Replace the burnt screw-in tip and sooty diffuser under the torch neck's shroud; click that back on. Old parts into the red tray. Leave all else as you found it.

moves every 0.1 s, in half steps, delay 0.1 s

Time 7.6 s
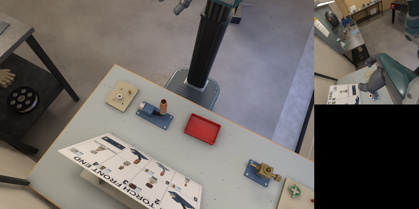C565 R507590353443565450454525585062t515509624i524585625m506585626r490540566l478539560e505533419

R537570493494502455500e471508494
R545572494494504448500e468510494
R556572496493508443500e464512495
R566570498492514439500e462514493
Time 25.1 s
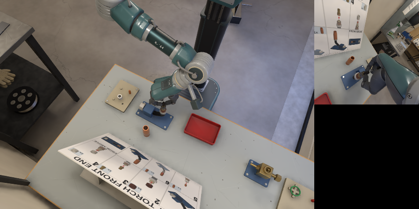C565 R504679331501600500400501492001t517533606i519553608m506544574r490540565l479539559e468609384

R503498500498498501500m500500497r500500497
Rt503519489i504483487m500500497r500500497l501500497
R503498500500496500500t502514492i503486491m500500497r500500497
R503498500500488500500t501510495i502490494m500500497r500500497l500500498
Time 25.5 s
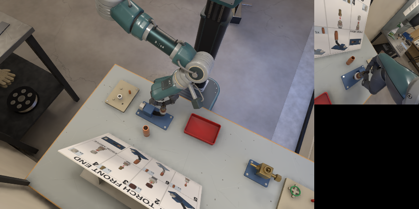C565 R504679331500600500400500491000t517535606i519554608m507544570r490540562l479539555e468609384

R501500502500478500500t501509495m500500497r500500497l500500498
R500500500500468500500m500500497l500500498
R500500500500460500500t500512494i501488492m500500497r500501498l500501498e479482518
R500500500500450500500t500513493m500500497r500501498
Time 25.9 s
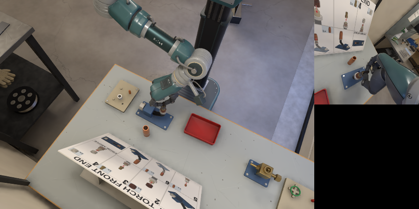C565 R504679331500600500404500473000t519534606i520554608m507544566r490540558l479539553e465607387

R500500500500440500500t501515492i502486490l500501499
R500500497500436500500t500517490i502484488m500501498r499501499l500501499
R500500497500436500500t500518490l500501499e463482537
R500500497500436500500t500520488i504482486r500502499l500501499
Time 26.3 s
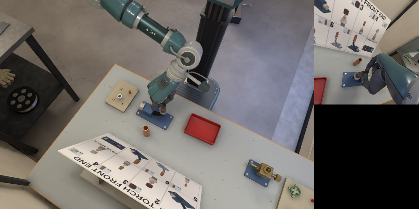C565 R503679330500600500423500436000t520534606i519554608m507544563r490541557l478541551e458604394

R500500497500436500500
R502500496499436498500t499520487i505481485l500501500
R502500496499436498500e466492545
R502500496500436500500
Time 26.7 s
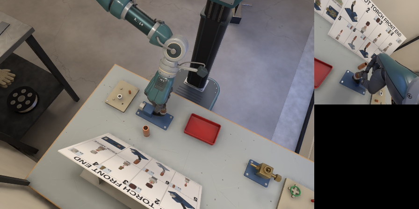C565 R503679330500600500460500409000t521535606i519554608m507545563r490543556l478542551e451602402

R504500495500438500500
R503500498502438499500e481484531
R503500498500440497500
R503500498499462498500
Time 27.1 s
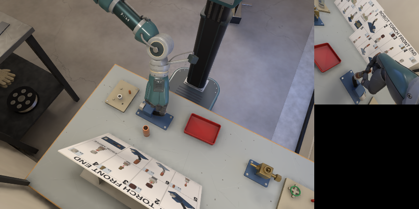C565 R503679329500600500504500400000t519535606i519554608m507545563r490543556l478542551e447599408

R502500499
R502500499500498500500t499518489i504482487r499501499
Rt499519488i504482486
Rt499520487i504481485
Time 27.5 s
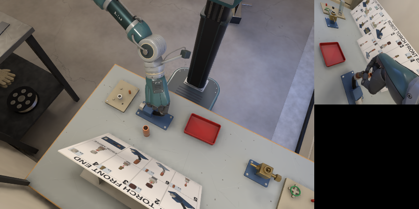C565 R503679329500600499516499401000t519535607i519554608m507545563r490543556l478542551e447598409

R500500500503498500500t500518489i504482487e503490498
R503502500503480500500t500515491i503485489e508474494
R503502500503462500500t501513492i503487491
R504502502501452502500t500511493i502488492
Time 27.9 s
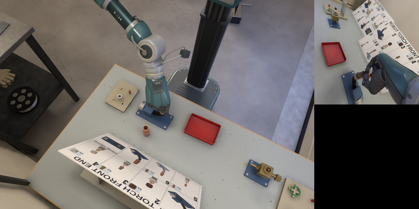C565 R504678329500600500525500403000t517535606i519554608m507545563r490543556l478542551e448594409

R504502502500450500500t500510495i502490494
R504502502500448500500t500509495e499514498
R506500501500448500500i501491495e483558510
R504500502502448499500t501508496e482586509
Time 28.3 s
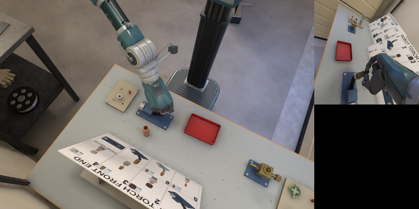C565 R504678328500600499558500419000t516535606i521554608m507545563r490543556l478542551e447597409

R504500502502448499500i499492495
R504500502500438500500
R504500502500424500500
R504500499500410500500
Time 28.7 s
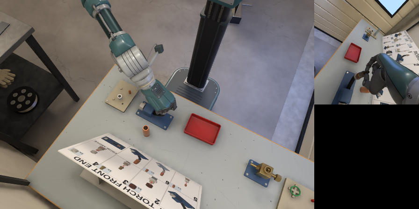C565 R504679329500600500586500449000t516535606i519555608m507545563r490543556l478542551e447611408

R506500501500400500500t502507497e547536435
R506500501500392500500
R504498502500390500500
R505498504501388502500t500507496e582508419
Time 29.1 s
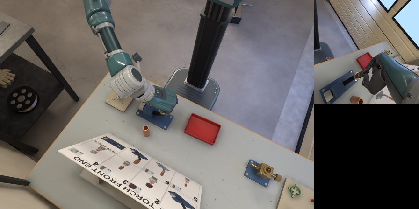C565 R505679329500600499598500518000t517535606i519555608m507545563r490543556l478542551e458618394

R504500505501388502500
R502500503501400502500e580490436
R501498502501438502500
hold
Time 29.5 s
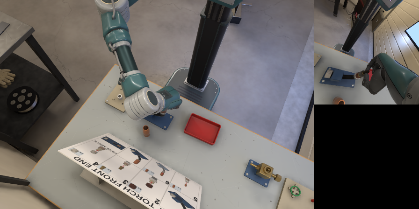C565 R506679330501600500561499579000t517535606i519555608m507545563r490543556l478542551e471616383

R500498500500496503500
hold
Rt500505498i501494497
R498500501500504503500t500501499i500498499
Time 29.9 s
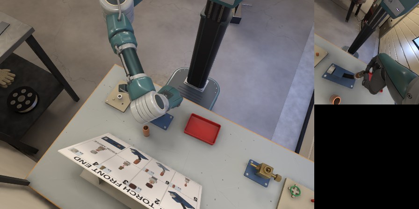C565 R506679330501600500557499582000t517535606i519555608m507545563r490543556l478542551e471616382

R498500504500508503500t500499500i500501500
R498500504501510502500t500498500i500501500
R500500503501520502500t500498500i500502500
R501500502500556503500t501497500i500502499
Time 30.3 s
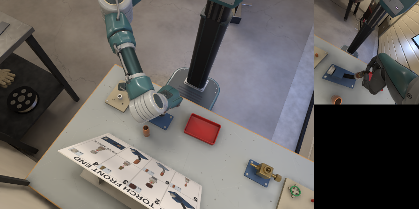C565 R505679330501600500562499579002t517534606i518557609m507545563r490543556l478542551e470617384

R501498502498590501500t500495500i499507499m500499502r500499502l500499501e435502550
R500498500500608500500t500497500m500499506r500498504l501498503
R500496500500612500500t501500500m500500507r501496505l501498506
R502496499500612500500t501501500i500501500m500500506r500498506l500499504e433488574
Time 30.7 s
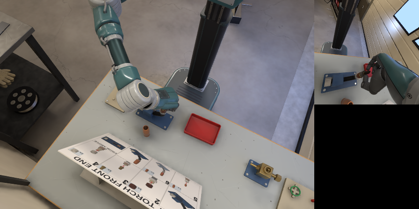C565 R505679330499600500596500527009t517529606i518563608m507544566r490542558l478540553e455617396

R504498499500610500500m500500506r500499503l500500502
R504498499499600498500r500500502l500500502e457466559
R504498499499590498500r500500502
R503500500498578501500e486430525
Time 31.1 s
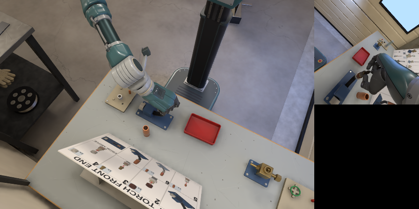C565 R504679329500600501589500455008t518530606i518563608m507544573r490540563l478540557e446610409

R503502500498564501500r500500502l501500502
R503498500500554500500m500500501r500500502e510428497
R504498502500550500500
R502498503500550500500l500499501e525434484
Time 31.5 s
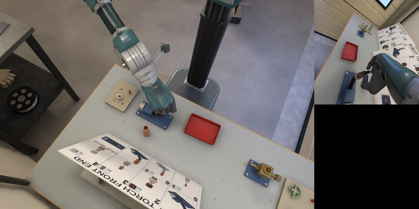C565 R504679329500600500561500421008t518530606i518563608m507544574r490540565l479540559e448594409

R502500503500552500500
R501500502500554500500
R500500500500554500500
R500498500500556500500
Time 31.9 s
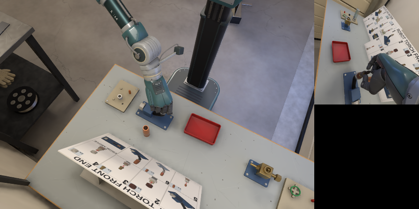C565 R504679330500600501528501404008t518530606i518563608m507544574r490540566l478539560e449592408

R503498500498572501500e507528480
R503498500498594501500
R504498502500608500500e540522440
R504500502501612502500
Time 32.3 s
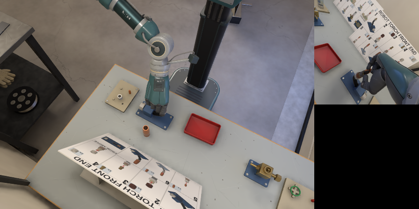C565 R504678330501600500472500404008t518530606i518563608m507544574r490540566l478539560e453597401

R504500502501612502500e565514427
R504502505501612502500
R504500505501612502500
R504500505503608500500e562532446
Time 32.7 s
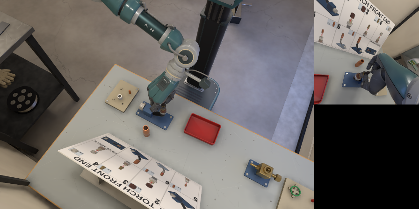C565 R504678330501600499412500453008t518530606i518563608m507544574r490540566l478539560e465602387

R505500504503574500500
R505500504503532500500
R504500505
hold
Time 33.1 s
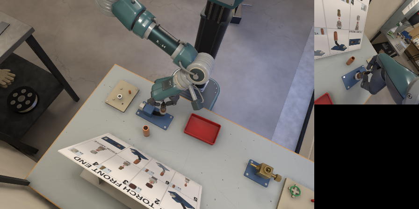C565 R504678330500600500400500495008t518530606i518563608m507544574r490540566l478539560e470605383

Rt500501500i500498500
Rt500505500i501495500
hold
R503500500500498500500i501495500
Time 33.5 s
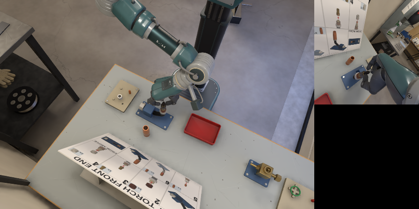C565 R504678330500600500400500495005t518533606i518560608m507544574r490540566l478539560e470605383

R503500500500496500500t500497500i500495500
R500500500500496500500t500497500i500495500
R500500500500496500500i500495500
R503500500500494500500t500502499i500499498l500500499
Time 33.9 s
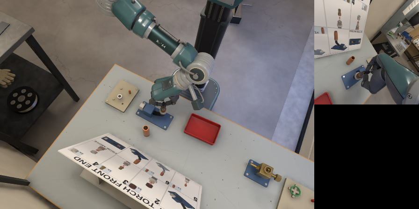C565 R504679330500600500400500492003t518531606i519555608m507544574r490540566l478539560e470604383

R504498502500494500500t500505498i500498497m500500497r500501498l501500497
R504498502500490500500t500504499i500499498r500500497
R503498500498484501500t500503499i500497499m500500497
R503500500498454501500m500500497r500500497l501500497
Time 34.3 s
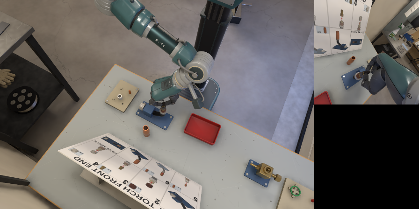C565 R504678330500600500401501486001t518534606i519555607m507544572r490540564l479539557e469604384

R502500499500418500500m500500497r500500497e459474535
R502498499500398500500i501496498m500500497
R502498499500392500500t500502499m500500497r500501497l500501498
R502500499500390500500t500503498i501495497m500500497e437482569
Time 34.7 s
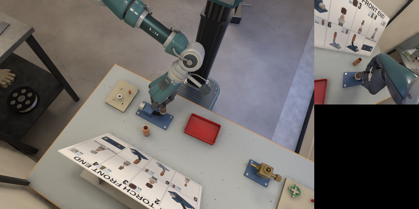C565 R504678330500600500425500434000t518534606i519555608m507544568r490540561l479539555e459599393

R503500498499390498500t500504498i501494497m500500497r500501497l500501498
R504500499499394498500t499505498m500500497e453482565
R506500501499398498500t499506497i501493496r499501498l500501498
R506500501500414500500m500501498e485470531
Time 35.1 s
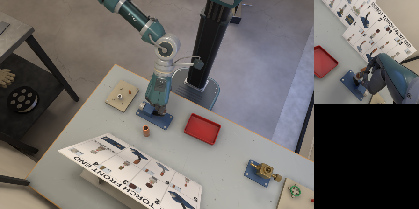C565 R504679329500600501492501400000t519534606i519555608m507544565r490541558l479540552e450595406

R504500502499436498500e503460510
R504502502500452497500r500501499l500501499
R505502504502458499500
R504502502500458500500
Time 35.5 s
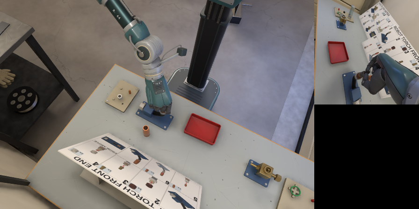C565 R504678329500600500537500407000t518535606i519555608m507545563r490542556l478541551e451587407

R504500502500456500500e488528507
R504500502500454500500e467580517
R504498502500450497500t500504498r500501499e462604523
R504498502500448500500i501494497e477602512
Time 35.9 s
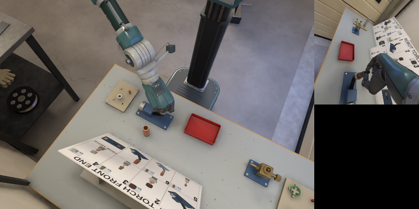C565 R504678329500600500564500423000t518535606i519555608m507545563r490542556l478542551e447598409

R504498502498442501500t499503498e490600503
R504498502498422501500e510598483
R504498502500404500500t499501499i501496498r500500501l500500501
R504500502500394500500i501495497
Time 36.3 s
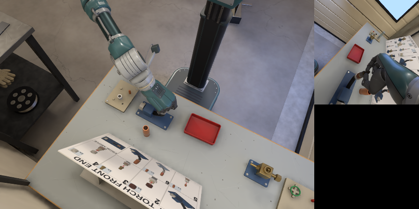C565 R505678329500600500593500462001t518535606i519556608m507545563r490543555l478542550e448616406

R504500502500392500500t500502499i501494497e560518426
R502500503500390500500t500504498i501493496
R502500503500390500500r500500499e578494420
R502500503498390501500t500505497i502492495
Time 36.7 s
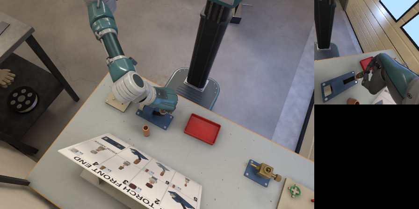C565 R505679330501600500593499538001t518535606i519555608m507545563r490543557l478542551e461619391

R501498502500400503500t500506497e576484438
R501498502501438502500t500507497i502491496
R501498502500476503500
hold
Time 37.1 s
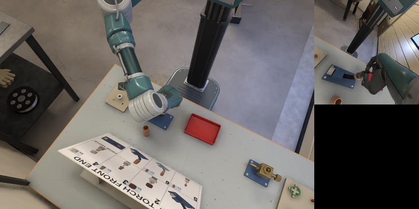C565 R506678330501600501558499582000t518535606i520555608m507545563r490543556l478542551e471617383

R498500501500500503500
hold
hold
R500500500498504501500t500505497i500494496
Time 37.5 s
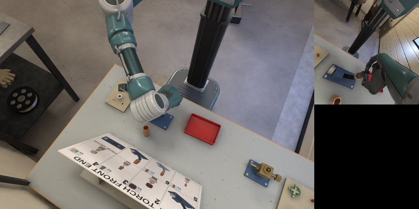C565 R506678330501600500557499582000t518534606i521554609m507545563r490543556l478542551e471617383

R500502500498506501500t500502499i500498499
R500502500498510501500t500499500i500501500
R500500500500518500500t500498500i500501500
R503500500500550500500t500497500i500502500
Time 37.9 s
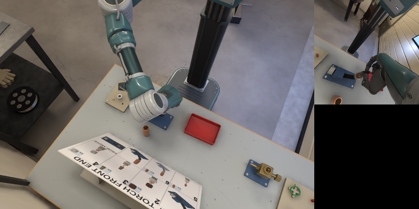C565 R505678330500600500562500579001t518534606i520556609m507545563r490543556l478542551e469617384

R503500500501586502500t500497500i500502500e441504548
R500500500500608500500t500495500i500507499m500499502r500499502l500499501
R500498500500612500500t500498500i498507499m500499506r500499504l501498503e424496576
R503498500500612500500t500501500i498505499l501497504
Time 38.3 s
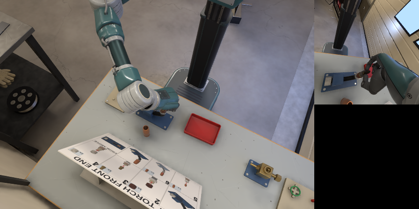C565 R505679329499600500596500529008t518529606i520561608m507544564r490542557l478541552e456618396

R504498499500610500500t500502500i498501500m499500506r500499506l501499505e440476574
R504498502499600498500m499500506
R503496500499590498500r500499505l500500503
R503500500498580501500e485432526
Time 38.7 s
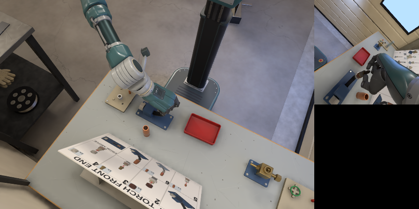C565 R504679329500600501590501457008t518531606i518563608m506544572r490541563l479540557e446612409

R503500500498566501500l500500502
R504498502500556500500r500500501
R504500502500554500500e512434496
R501500502500552500500e519436489
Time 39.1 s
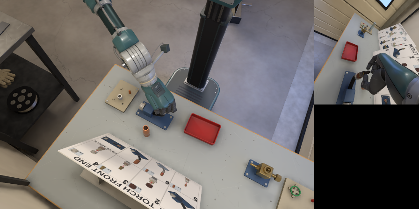C565 R504679329500600501561501421008t518531606i518563608m506544574r490540566l478539559e447597409

R502500503500554500500
R502500503500556500500
R503498500498558501500
R500498500498564501500
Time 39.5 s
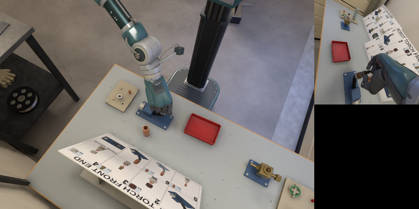C565 R504679330500600501527501404008t518531606i518563608m506544574r490540566l478539559e448594408

R502498499500582500500e511526474
R503498500500600500500
R504498502500610500500e545516437
R504500505500612500500
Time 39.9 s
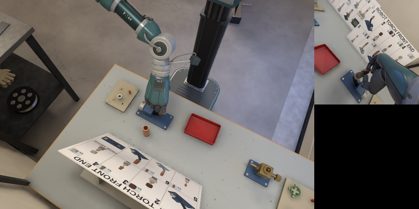C565 R504678330501600500466500406008t518531606i518563608m506544574r490540566l478539559e453599400

R502500503501612502500
R502502503502610503500e564528432
R504502505504610502500e565528440
R505500504503602500500
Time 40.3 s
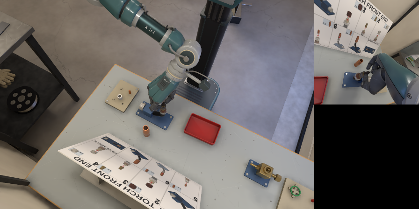C565 R504678330500600499409500458008t517531606i518563608m506544574r490540566l478539559e465604387

R505500504503564500500
hold
R502500503501504502500
hold
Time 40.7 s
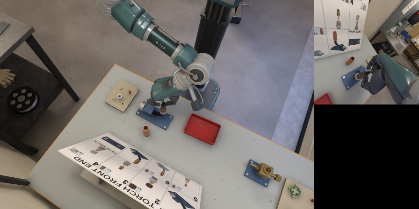C565 R504678330500600500400500495008t518531606i518563608m506544574r490540566l478539559e470607383

hold
hold
hold
R504500502500498500500t500505500i500495500
hold
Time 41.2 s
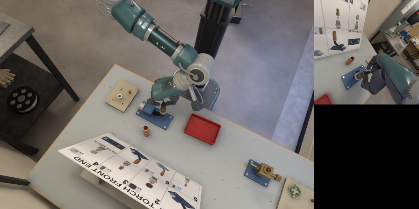C565 R504678330500600500400500495007t518532606i518563608m506544574r490540566l478539559e470608383

R501500502500496500500i500495500
R500500500500496500500t500497500i501495500
R500500500500496500500t500497500i501495500
R501500502500496500500i501495500
